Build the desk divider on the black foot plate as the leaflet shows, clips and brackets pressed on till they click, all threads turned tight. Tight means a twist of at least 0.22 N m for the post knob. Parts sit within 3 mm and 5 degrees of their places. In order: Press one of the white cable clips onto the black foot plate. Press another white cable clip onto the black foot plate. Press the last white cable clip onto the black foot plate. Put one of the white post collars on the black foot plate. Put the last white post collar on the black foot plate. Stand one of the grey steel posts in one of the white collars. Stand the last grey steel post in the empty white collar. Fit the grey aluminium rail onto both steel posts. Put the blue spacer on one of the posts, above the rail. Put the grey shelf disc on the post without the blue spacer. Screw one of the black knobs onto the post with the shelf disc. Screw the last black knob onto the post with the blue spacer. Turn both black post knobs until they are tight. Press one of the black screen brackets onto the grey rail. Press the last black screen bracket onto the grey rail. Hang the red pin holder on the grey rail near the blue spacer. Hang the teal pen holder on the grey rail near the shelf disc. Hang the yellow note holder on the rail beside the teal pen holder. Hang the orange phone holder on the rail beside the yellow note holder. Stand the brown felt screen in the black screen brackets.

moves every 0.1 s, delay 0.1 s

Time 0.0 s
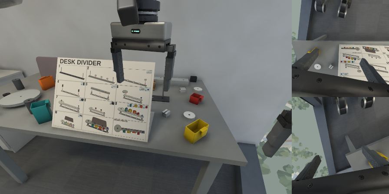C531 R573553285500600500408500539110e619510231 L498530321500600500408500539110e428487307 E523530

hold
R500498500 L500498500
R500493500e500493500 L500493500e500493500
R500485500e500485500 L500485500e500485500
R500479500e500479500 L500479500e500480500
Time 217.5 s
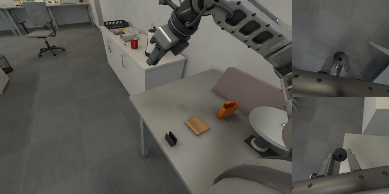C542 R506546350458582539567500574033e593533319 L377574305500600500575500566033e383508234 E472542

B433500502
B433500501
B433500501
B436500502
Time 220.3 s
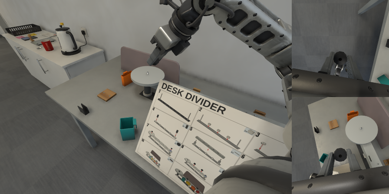C542 R506546350457582539567500574033e593533319 L377574306500600500575500566033e383509234 E472542

R501500500 B500500417
B500500416
B500500416
B500500415
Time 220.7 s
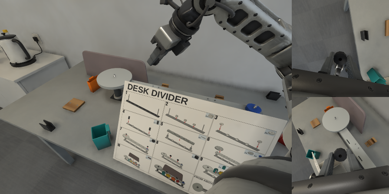C542 R506546350457582539567500574033e593533319 L377574305500600500575500566033e383509234 E472542

B500500416
B500500417
B500500419
B500500421
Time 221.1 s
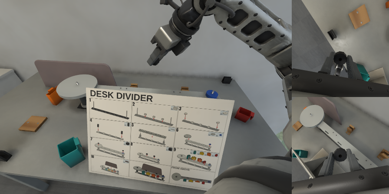C542 R506546350457582539567500574033e593533319 L377574305500600500575500566033e383509234 E472542

B500500424
B500500427
B500500430
R499500500 B500500434
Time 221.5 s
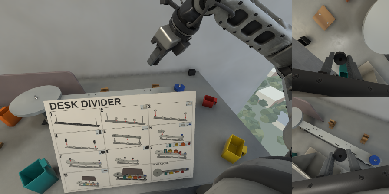C542 R506546350457582539567500574033e593533319 L377574305500600500575500566033e383509234 E472542

B500500439
B500500444
B500500449
B500500455
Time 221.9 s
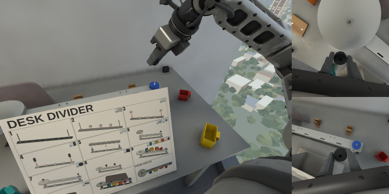C542 R506546350457582539567500574033e593533319 L377574305500600500575500566033e383509234 E472542

B500500461
B500500467
R499500500 L499500499 B500500473
B500500480
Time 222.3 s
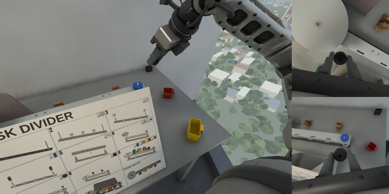C542 R506546350457582539567500574033e593533319 L377574305500600500575500566033e383509234 E472542

B500500486
R499500500 L500500499 B500500493
hold
hold
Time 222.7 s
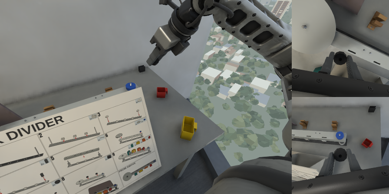C542 R506546350457582539567500574033e593533319 L377574305500600500575500566033e383509234 E472542

hold
hold
E504500
E521498
E551495
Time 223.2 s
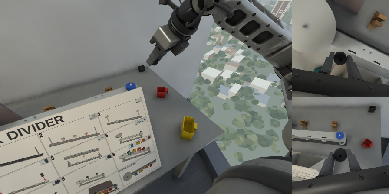C542 R506546350458582539567500574033e593533319 L377574305500600500575500566033e383509234 E472542

E585492
E611489
E621489
E613489
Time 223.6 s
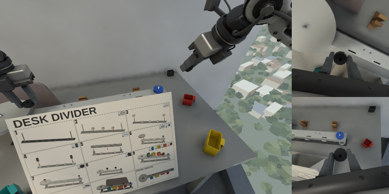C541 R540546343471582549586500551033e614534287 L404575338500600500591500541033e389509268 E489540

E587492
hold
hold
hold
